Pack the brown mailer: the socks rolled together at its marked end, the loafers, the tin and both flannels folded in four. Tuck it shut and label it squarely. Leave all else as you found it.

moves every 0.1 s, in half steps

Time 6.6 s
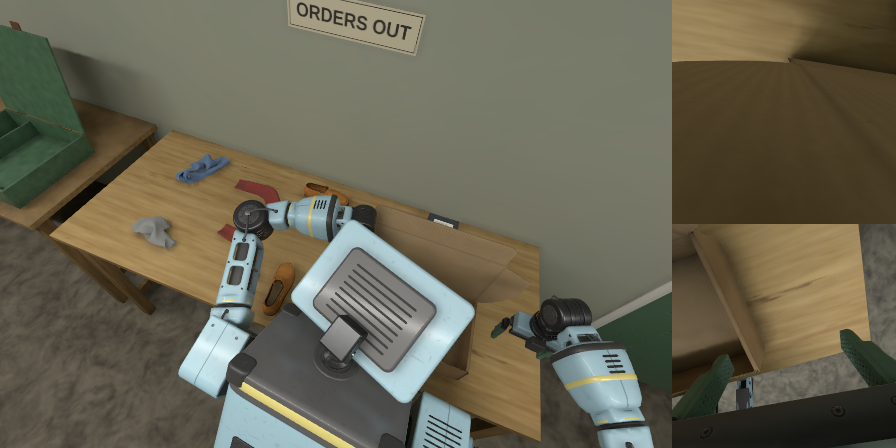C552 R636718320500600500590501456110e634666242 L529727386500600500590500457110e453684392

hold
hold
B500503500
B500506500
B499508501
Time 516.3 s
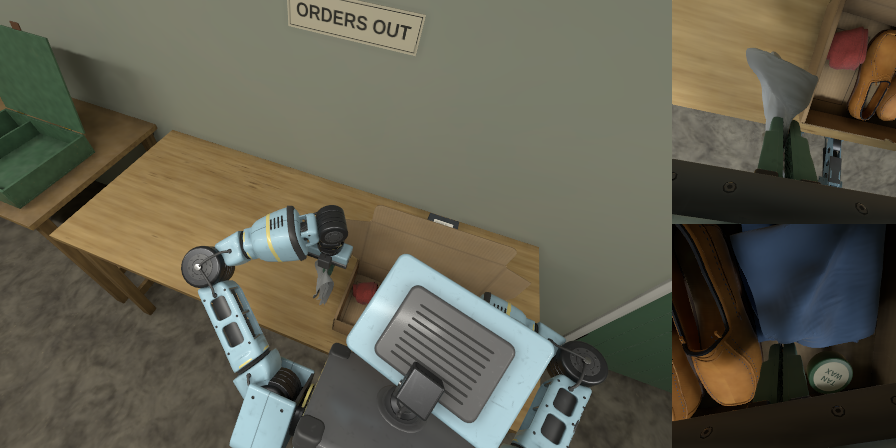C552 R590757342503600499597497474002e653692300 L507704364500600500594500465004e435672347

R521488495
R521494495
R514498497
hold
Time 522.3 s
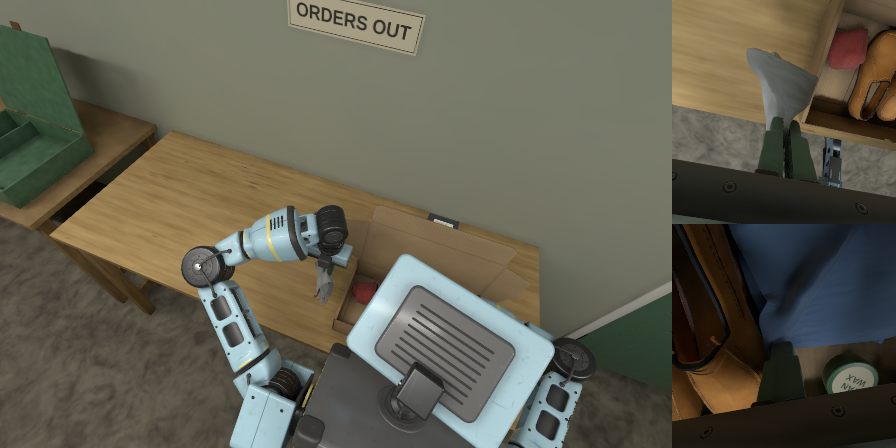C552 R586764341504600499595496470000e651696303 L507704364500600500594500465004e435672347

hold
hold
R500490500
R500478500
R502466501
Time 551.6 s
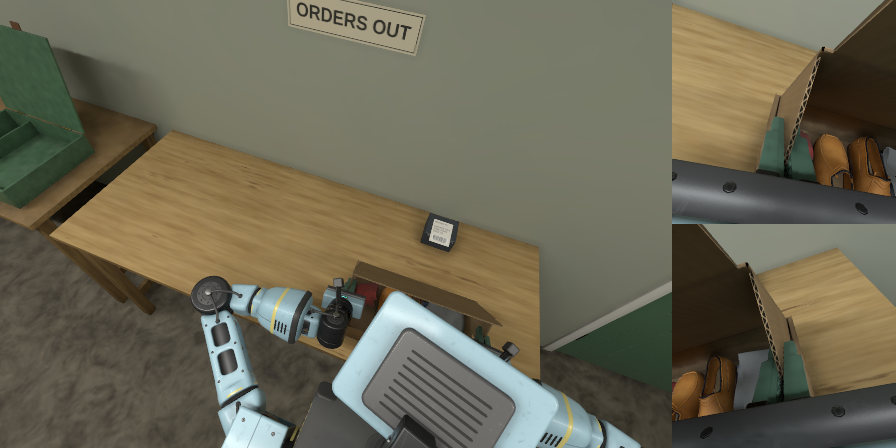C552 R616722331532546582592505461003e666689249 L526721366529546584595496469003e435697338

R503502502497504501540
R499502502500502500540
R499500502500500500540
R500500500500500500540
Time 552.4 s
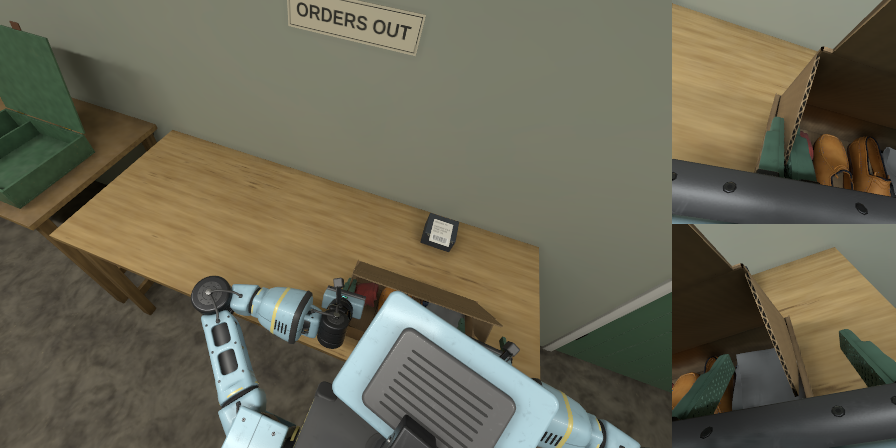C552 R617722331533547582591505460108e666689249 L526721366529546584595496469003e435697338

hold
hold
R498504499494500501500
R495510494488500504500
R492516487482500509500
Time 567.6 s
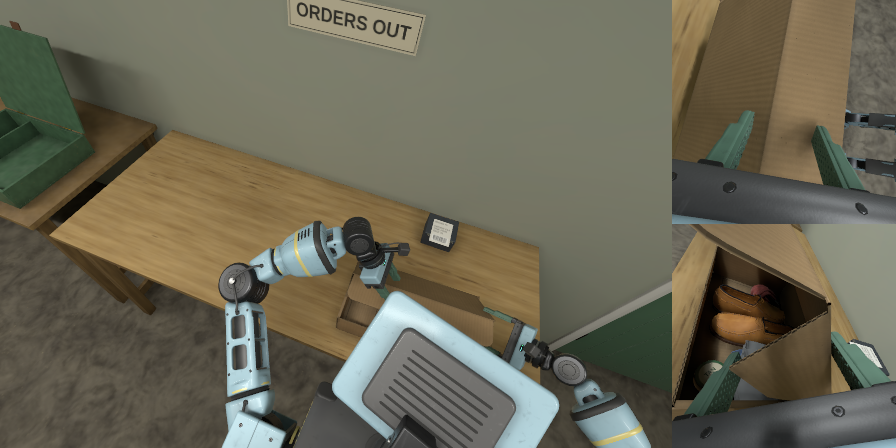C552 R615720334431538562527435570086e673700226 L552699349554582478464499407061e455686343

L507532522
L508532520
L506530519
L506524516
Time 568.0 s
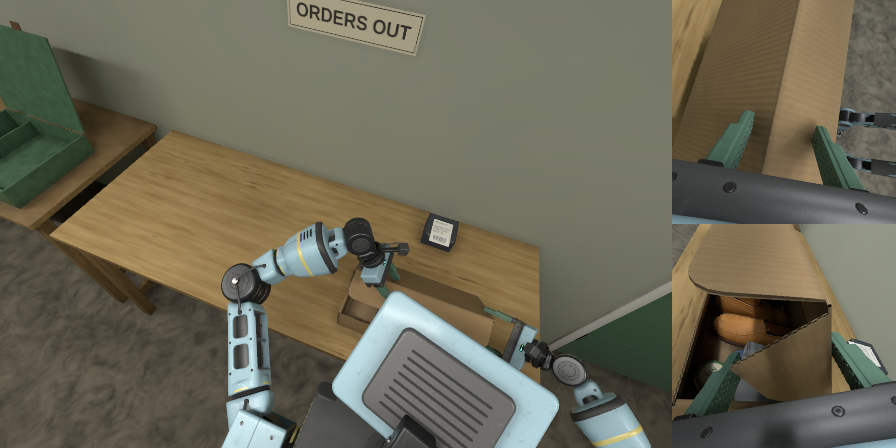C552 R615719334431537562528435570086e673700225 L553703352553582478464499407061e455689344

L504518512
L503516509
hold
hold
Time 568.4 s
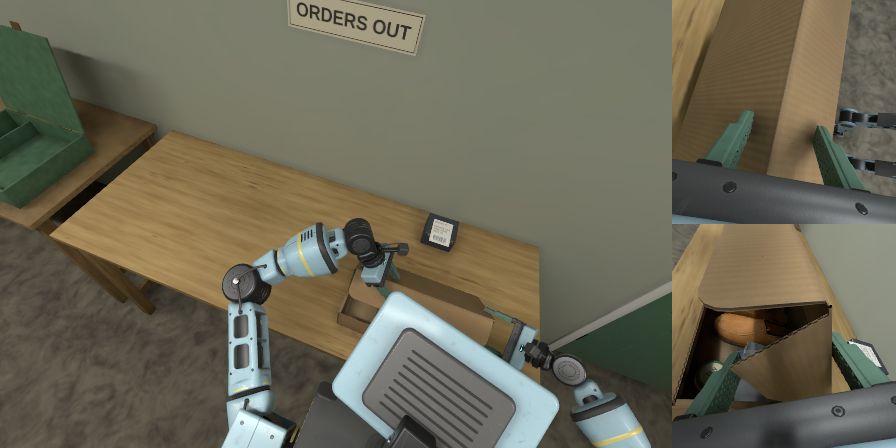C552 R615720334431537562528435570086e673700225 L553705353554582479464499407062e456689344

hold
hold
hold
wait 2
L501510506507500497492e494496498
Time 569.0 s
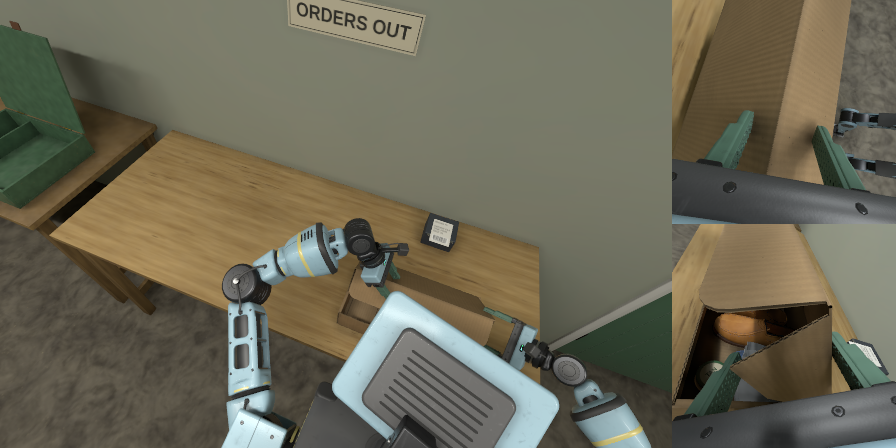C552 R615720334431537562528435570086e673700225 L553705353554582479464500407061e455689344

L501510506513500495500
L502508504518500495500
L502508501517500497500
L501508503516500494500
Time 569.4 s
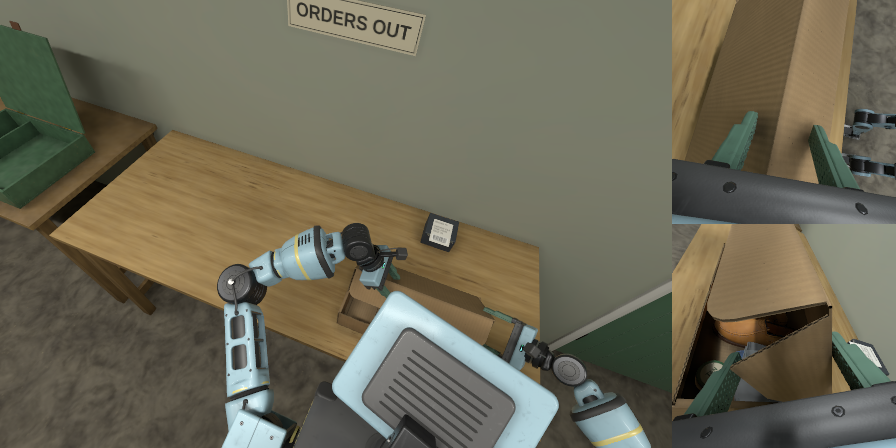C552 R615720334431538562528435570086e673700225 L553705353557581487464511407054e452689343

L501508503516500494500
hold
hold
hold
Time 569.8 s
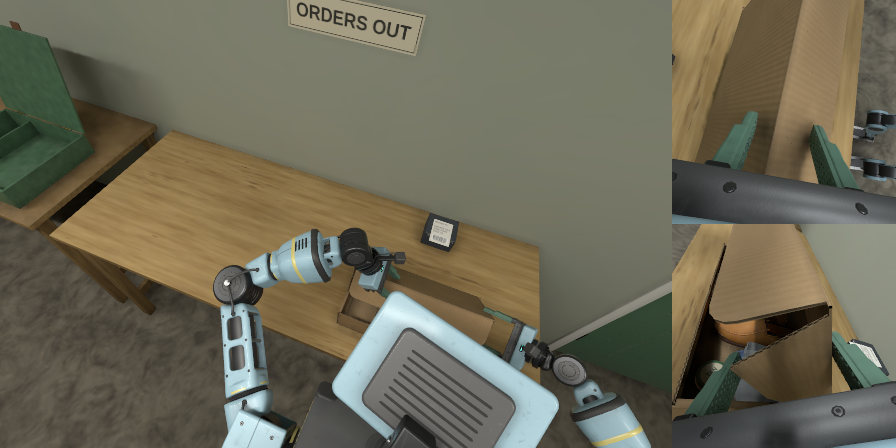C552 R615720334431538562528435570086e673700225 L553705353559580492465517408054e450689343

L502512504510498500492
L501512506517498497500
L501512506518500495500
L503512507516500494500
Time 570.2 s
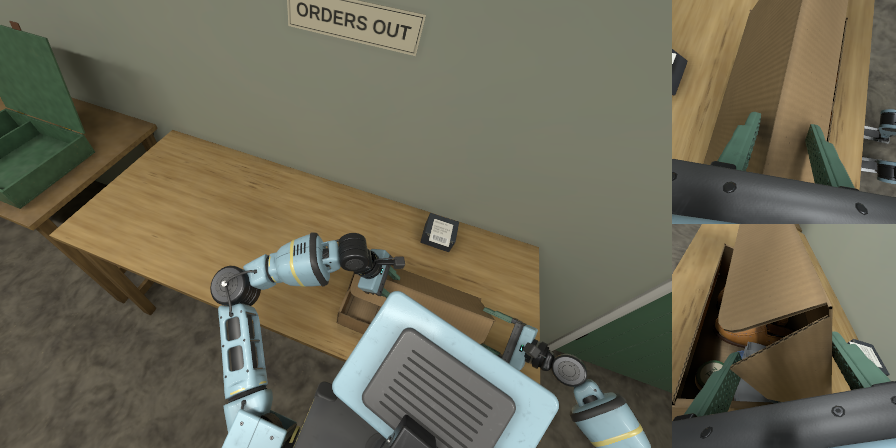C552 R615720334431537562528435570086e673700225 L553705353561579499466525409048e449689342

L503512507516500494500
L501512506515500496500
L501510506
L501510506504500501500
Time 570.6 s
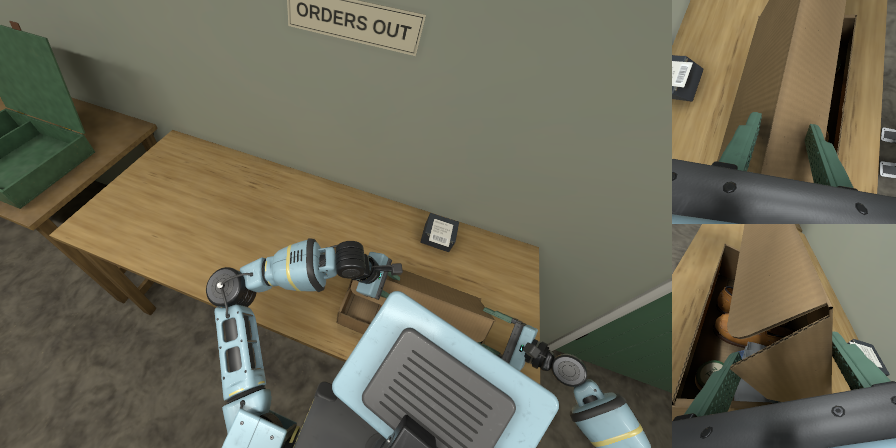C552 R615720334431538562528435571086e673700225 L554706354564576506467536413046e446690342

hold
hold
hold
hold
L501508506503498499496
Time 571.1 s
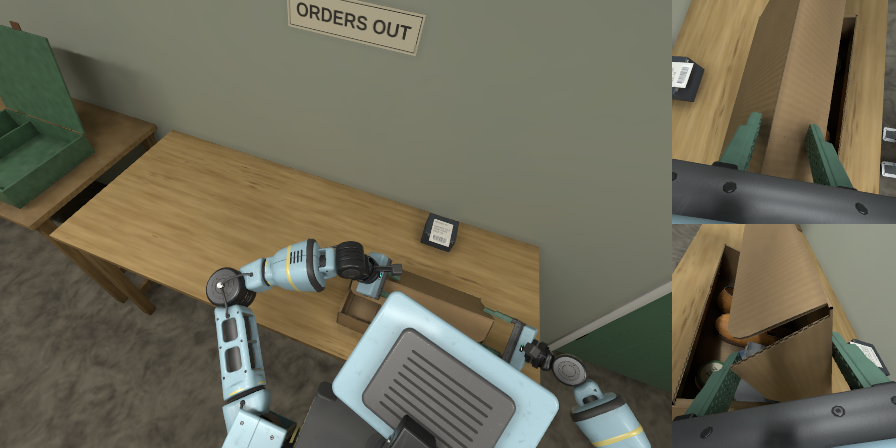C552 R615720334431538562528435571086e673700225 L554706354565576507467536413046e446690342

L501508506506498499500
hold
L501508503504500501500
L501508503506500499500
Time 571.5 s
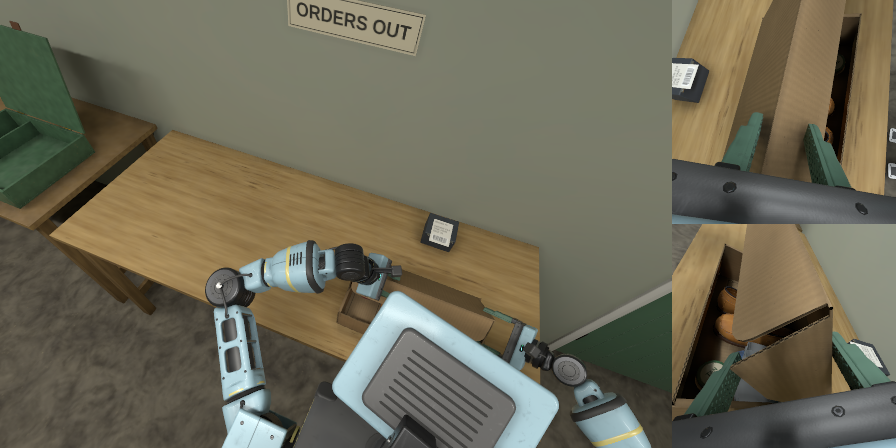C552 R615720334431538562528435571086e673700225 L554706354565575510468540414044e446690341

hold
L499508504503500499500
hold
hold
hold
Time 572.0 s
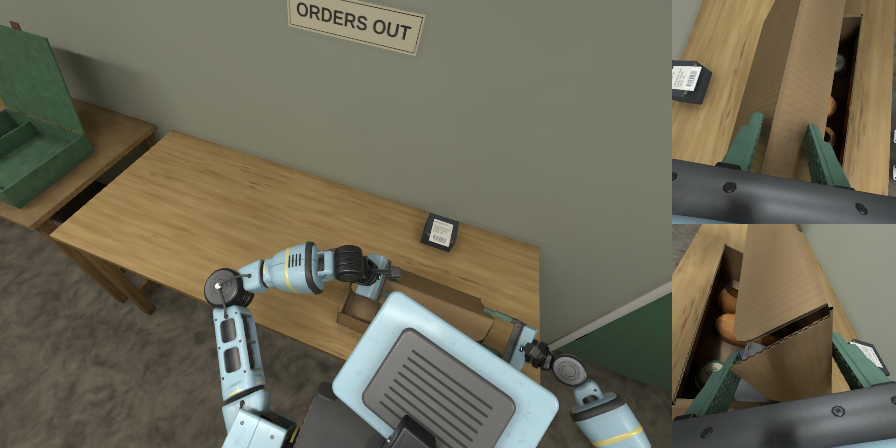C552 R615720334431538562528435571086e673700225 L554706354566574511468541415043e445690341

R498500499497498501520
hold
hold
L501506503
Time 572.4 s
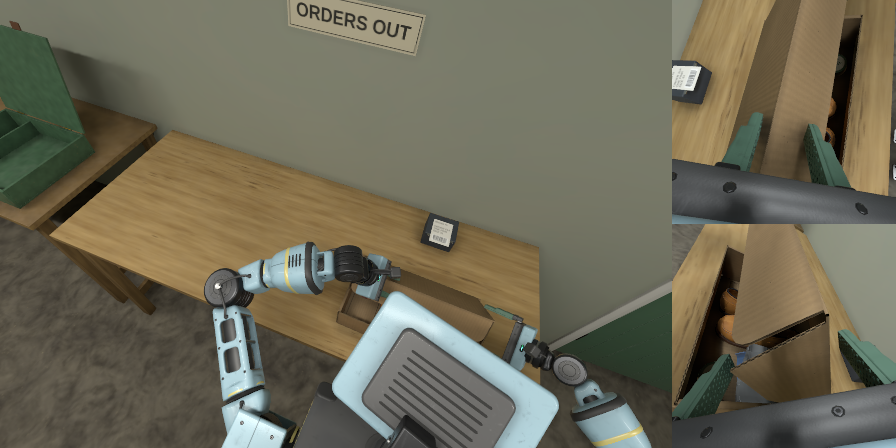C552 R614719334430538561527436571106e673700225 L554706354566574511468541415044e445691341

hold
hold
R511502498
R528502490
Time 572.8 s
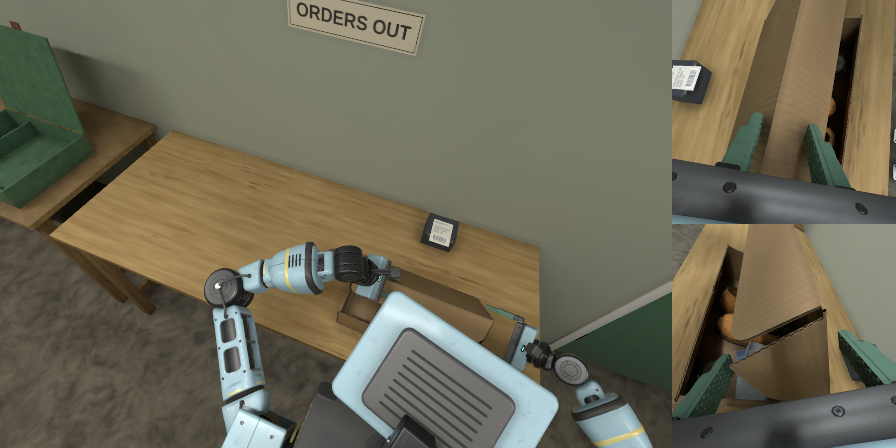C552 R616720333430538561527436572106e673700225 L554706354566574511468541415044e445691341

R540502484
R543500483
R543500483
R543502483
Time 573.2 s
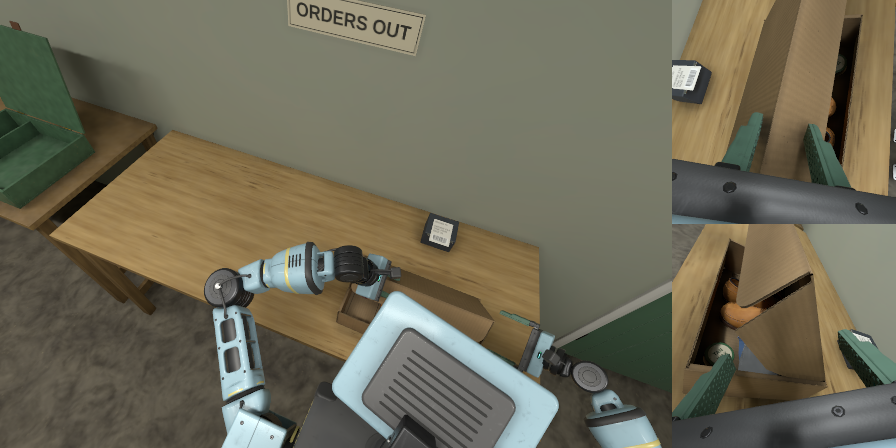C552 R626720329430538561527436572106e673702220 L554706354566574511468541415044e445691341

R533502486
hold
R502500501
hold
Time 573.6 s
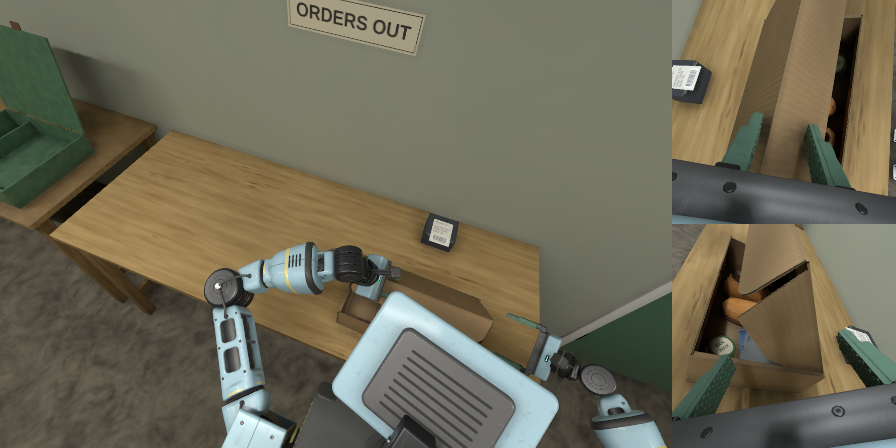C552 R629720328430538561527436572106e673703217 L554706354566574511468541415044e445691341

hold
R503494499495502497496 L499508502503500499500e497496498
R508486498487504494500 L498512499506500499500
R509478497481506489496 L496516495507500497500
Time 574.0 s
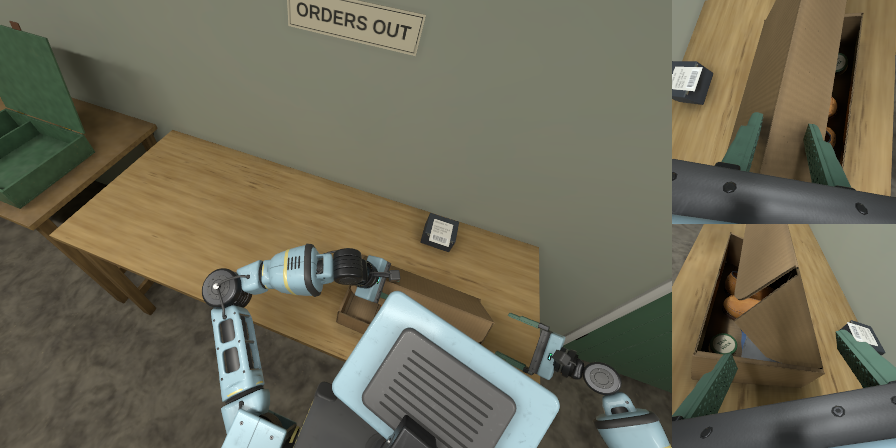C552 R630718328432542560527438574102e673701218 L554707353567573512468543416044e444690341

R512472496477508487500 L496518495508500496500
R514468497476510486496 L496518495508502496500
R512468496475510488500e496464517 L496520495508502496500
R509470497475510488496 L496520495509500494500
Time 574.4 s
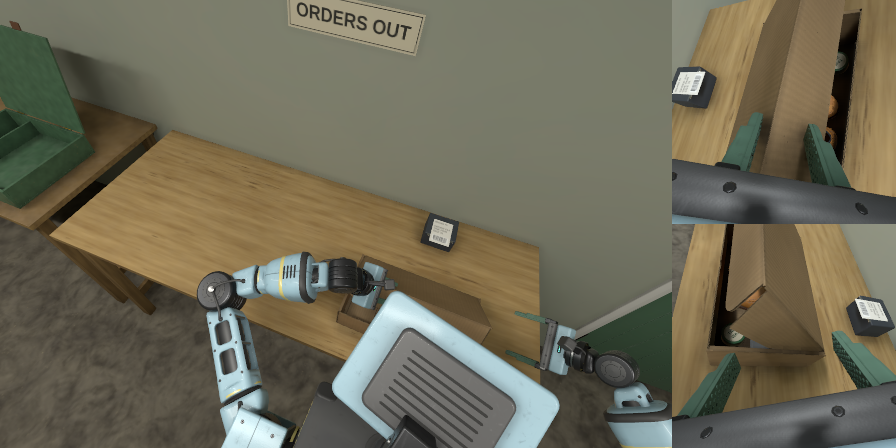C552 R632710326442561554527452583091e673695221 L553710351570569516469550419044e440693340

R507472497476510486500 L496520495509500494500
R495478497476510486496 L496520495509502494500
R485482497476510486500 L496520495508502496500
R474486499475510488496 L496520495508500496500
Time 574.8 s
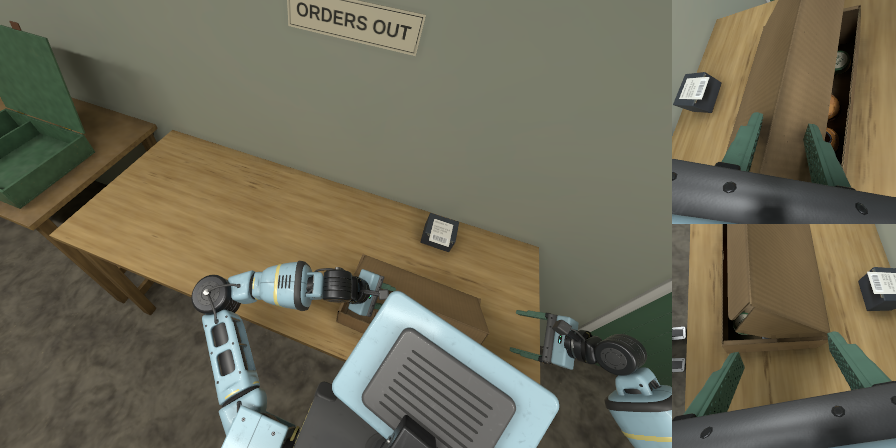C552 R631705325453576545529465589083e671687227 L552713349574565519471556422043e437695339

R466490501475508488500 L496520495508500496500
R461492500476508486496e485472548 L496520495509502494500
R461492500476510486500 L496520495509502494500
R458494501475510488496 L498520496508502496500
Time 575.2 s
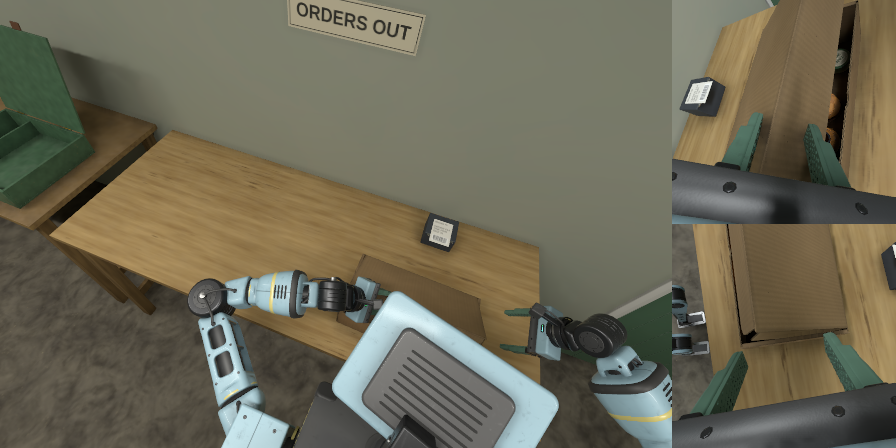C552 R622703325465588532533479592075e668680237 L551717347577560522472562426044e433699337

R453498505476508489500e478478553 L498518496508500496500
R443508512486504493496e480492554 L498520496509500494500
R433516520495502497500e481494545 L498520496509502494500
R428520521498500499496e479490541 L498520496508502496500
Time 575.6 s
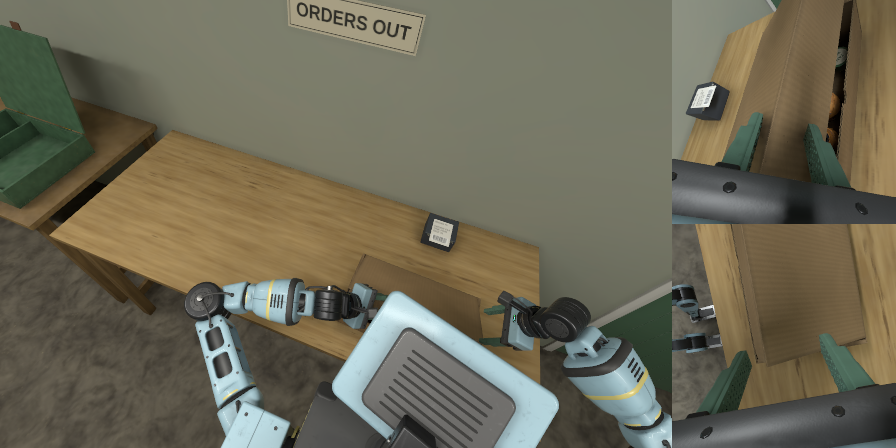C552 R608705328470592525535486593067e663676249 L550720346580555524474567430044e431702336

R427524523e477488540 L497520498508502496500
R428526524500500500496 L497520498511502495500
R428526524 L497520498511502495500
R432524522502500501496 L499518497508500496500
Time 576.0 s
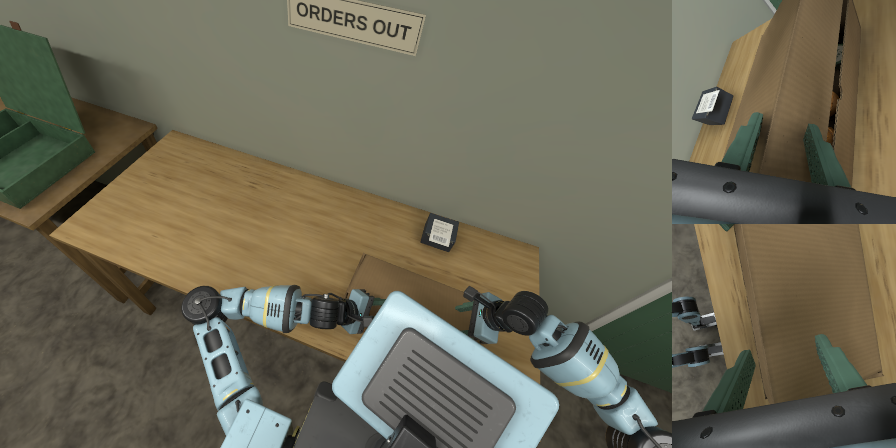C552 R594710332470592525535486593063e657674258 L550724344582551526476572435043e428705335

R440520520 L498516499505500496500
R455516516500500500496e479494527 L500512500505502496500
R469512510e482492519 L501510503506500499500
R484506506499500502496 L501506503e497498501
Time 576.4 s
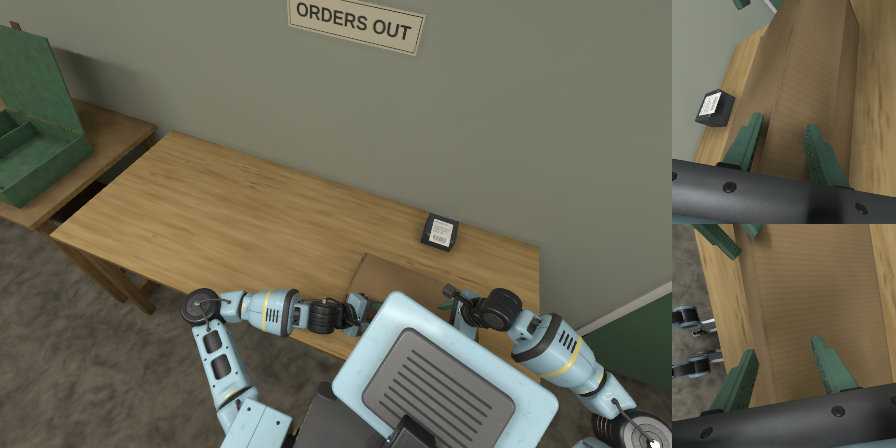C552 R583714336470592525535486593051e652673265 L549726344583548527477575438043e427708334

R496502502 L501504503501500498500
R500500500502500501496
R500500500
R502500501500500500496
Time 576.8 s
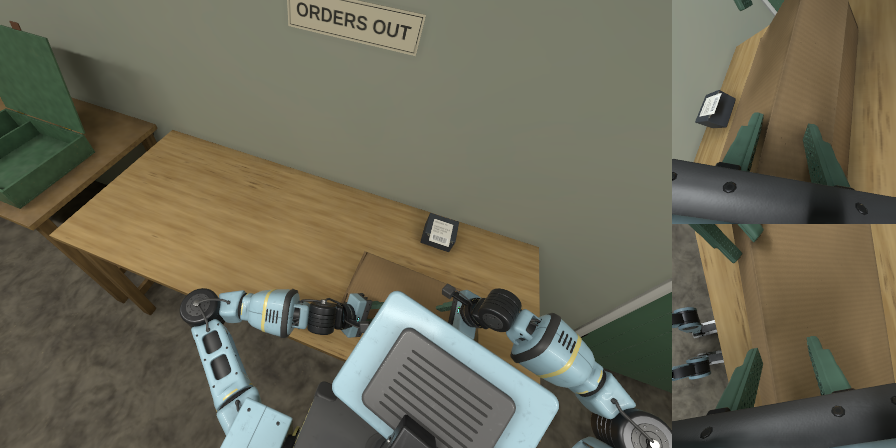C552 R583714336469592526535486593043e652674265 L549726343584547527477575438043e427707333

hold
R500500500500500500496
hold
R500500500500500500496
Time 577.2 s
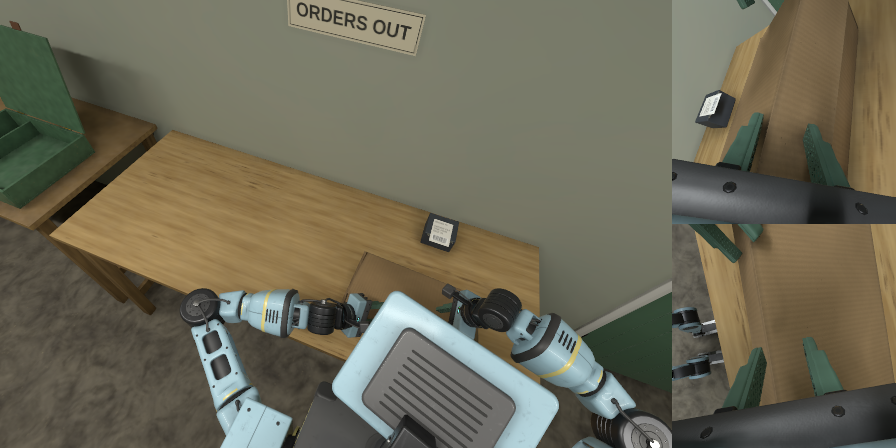C552 R583714336469592525535486593035e652674265 L549726343584547527477575438043e427707333

hold
R501500503500500500496
hold
R500502500500500500496
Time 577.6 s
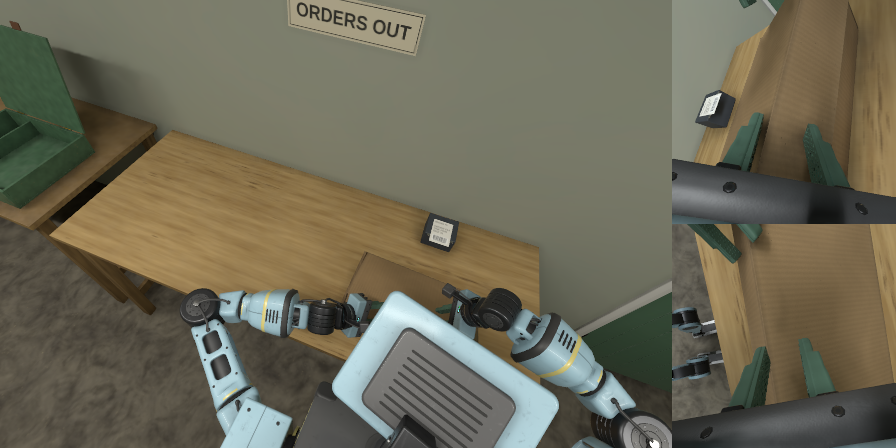C552 R583714336469592526535486593031e652674265 L549726343584547527477575438043e427707333

R500502500
R502500501500500500496
hold
R500500500500500500496
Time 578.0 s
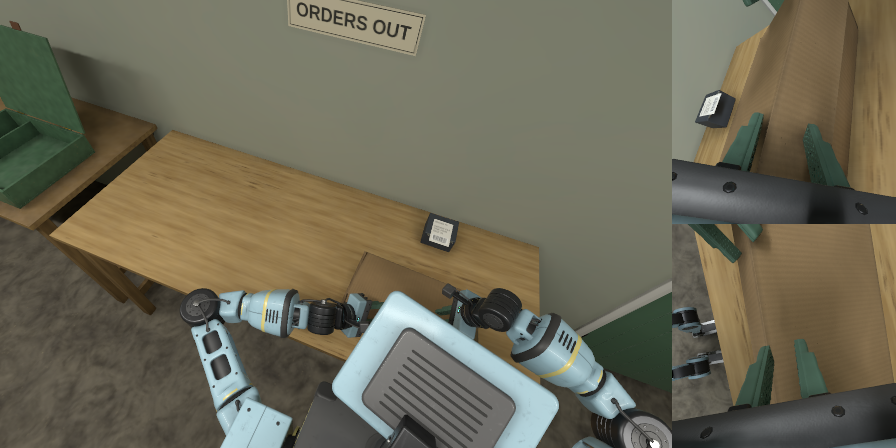C552 R583714336470592526535486593019e652674265 L549726343584547527477575438043e427707333

hold
R500500500500500500496
hold
R499502502500500500496
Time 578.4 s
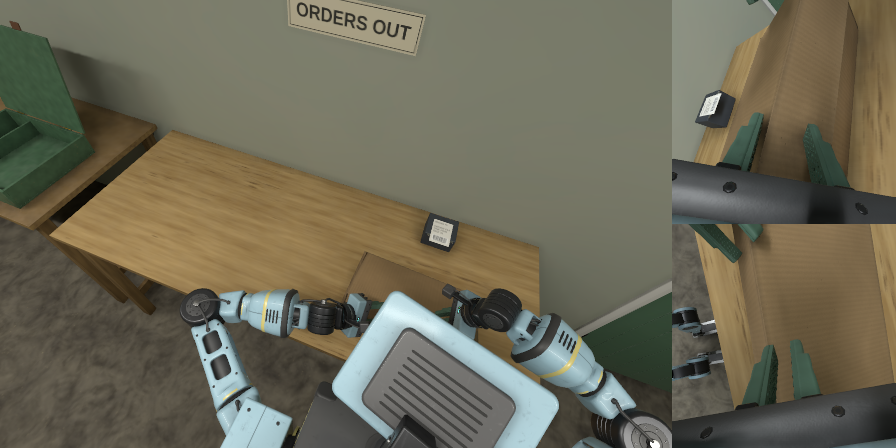C552 R583714336470592526535486593011e652674265 L549726343584547527477575438043e427707333

hold
R502500501500500500497
R502500501
R501500503500500500494
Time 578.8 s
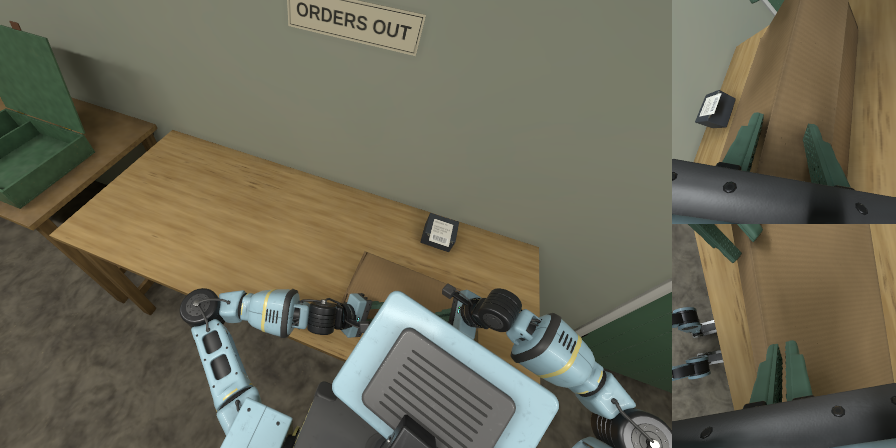C552 R583714336470592526535486593000e652674265 L549726343584547527477575438043e427707333

R500502514501500498500
R499504530502500497500
R496506548505500496500
R497508561508500496500
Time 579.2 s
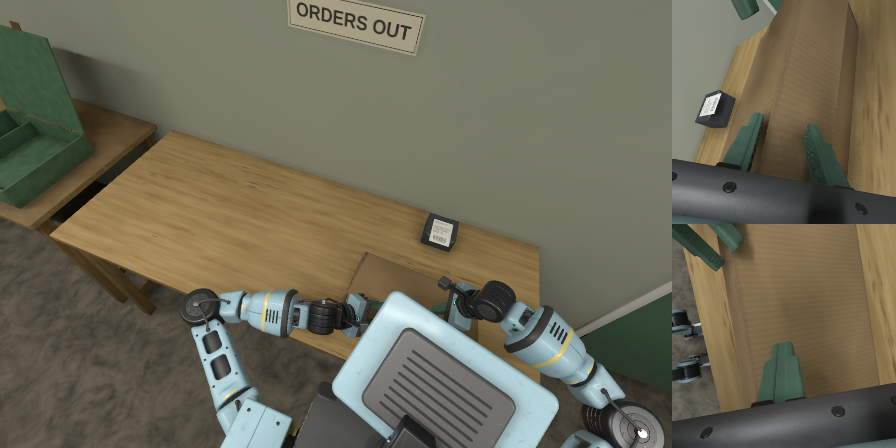C552 R582715342471592528535483592000e649674269 L549726343584547527477575438043e427707333

R497508565508500496500e471500531
R498508567509500494500e469498532
R497508565509502494500e469504532
R497508565511502495500e468508534
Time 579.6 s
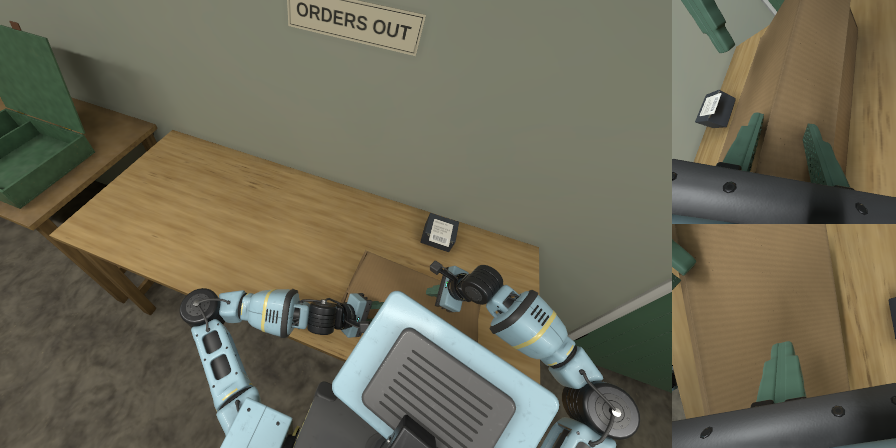C552 R581717358476591534534475591000e642675277 L549726343584547527477575438042e427707333

R498510567511500495500e467506531
R499512565508500496500
R500522560505502496500
R502530557
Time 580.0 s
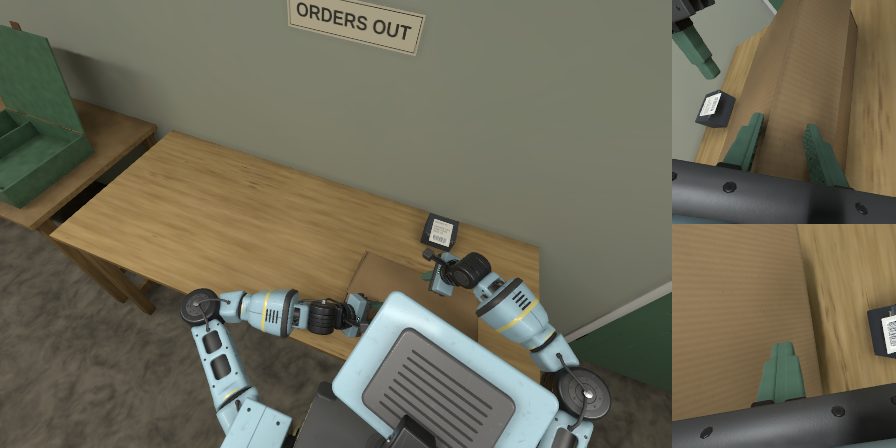C552 R581721372479590539534470589000e634677284 L549726343584547527477575438042e427707333

R503536553
R505540549502500501500
R506542548
R506542548e466526525
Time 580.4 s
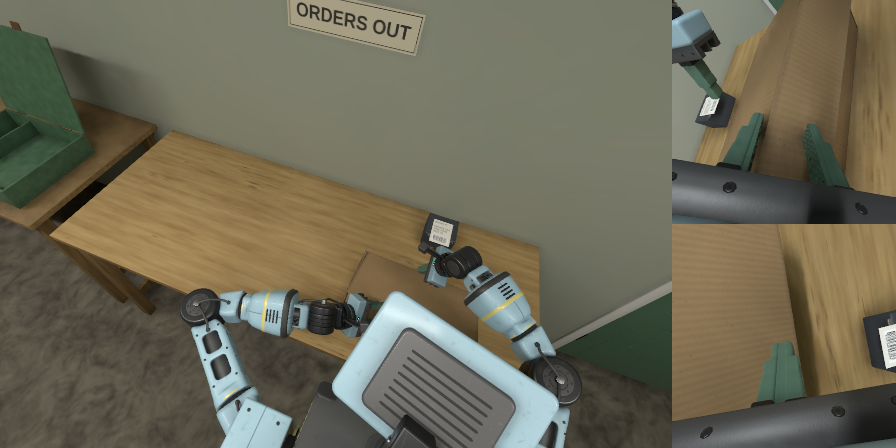C552 R582730383478589539534470589000e628685290 L549726343584547527477575438042e427707333

R503544541
R503542531
R503536517
R501528506
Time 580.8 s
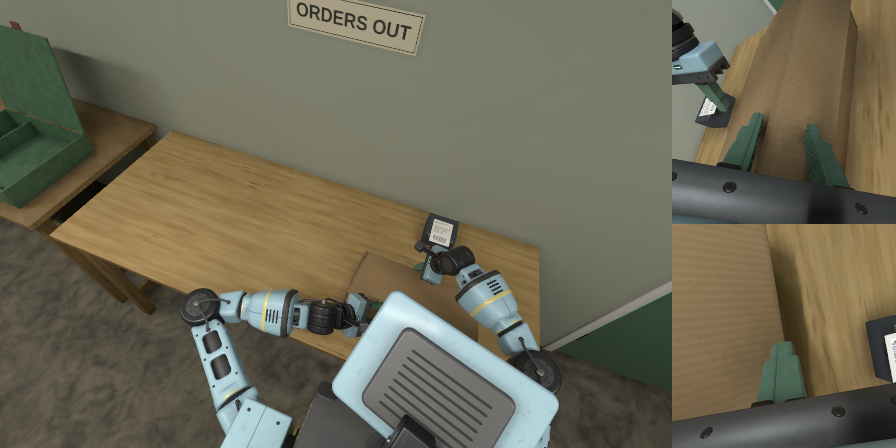C552 R583738388478589539534469589000e622690294 L549726343584547527477575438042e427707333

R500518500
R500506500
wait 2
R500502500
R500506500
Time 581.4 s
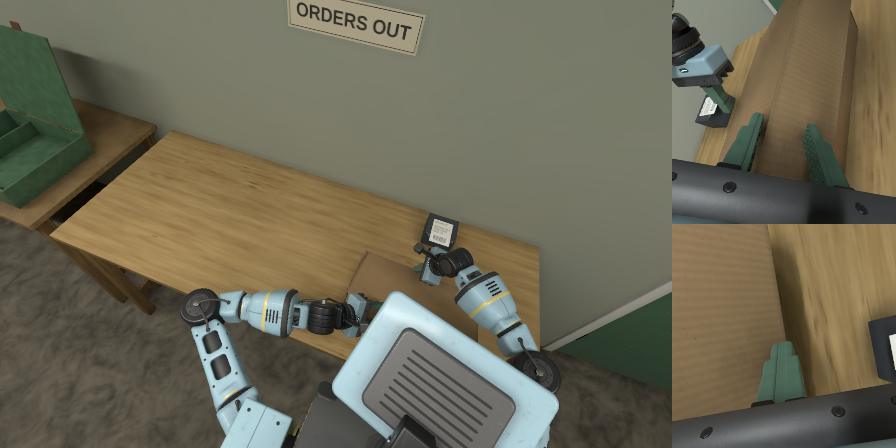C552 R583740388478589539534469589000e623691294 L549726343584547527477575438042e427707333

R502508501
R502508501
hold
hold
